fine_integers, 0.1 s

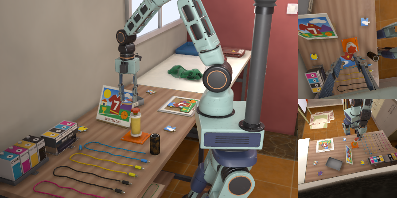R 397 -205 214, 0 1 -100, -96 28 0, 47. Base. Camera 219 1253 795, 5 -93 -37, -100 -5 -1
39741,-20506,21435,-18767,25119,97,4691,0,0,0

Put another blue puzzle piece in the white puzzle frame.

37559,-26470,22136,-15957,27072,-66,4314,0,0,0
